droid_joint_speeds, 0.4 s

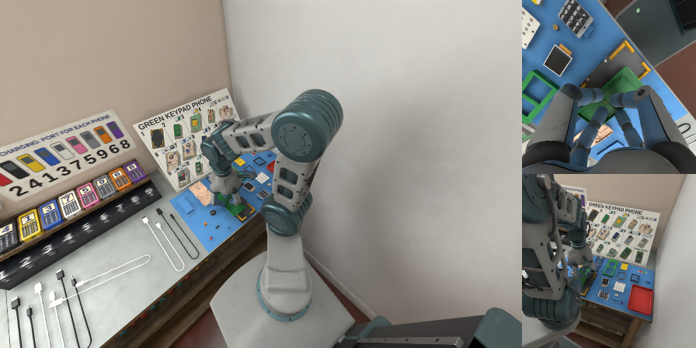R joints 36 -58 -10 141 0 49 -78, 410 -12 51, 0 0 -100, -16 99 0, 35, tips 0 -25 158, 15 0 153, 0 29 158, -16 0 153. Torso joints 479. Base. Camera 4 119 666, 54 -37 -76, -57 -82 0

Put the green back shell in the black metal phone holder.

[0.31, -0.27, 0.02, 0.05, 0.00, -0.07, -0.04, 0.87, 0.000, 0.000, 0.000, 0.000, 0.000, 0.000, 0.000, 0.000, 0.000, 0.000, 0.000, 0.000, 0.000, 0.000, 0.000, 0.000]
